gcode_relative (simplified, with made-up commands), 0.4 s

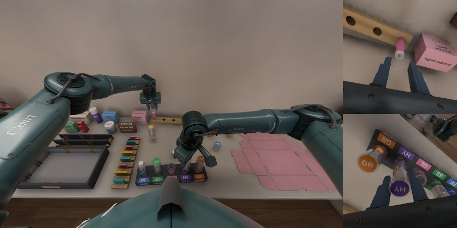R 334 -61 969, 2 0 -100, -75 66 -1, 33. L 671 116 967, 30 3 -95, -6 100 1, 33. Base. Head 0 41. Camera 113 0 1408, 75 0 -66, 0 -100 0

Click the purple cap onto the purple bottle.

T1 G91 G1 X0.2 Y-0.2 Z-17.1 A0.0 B0.0 C0.0 S29.8
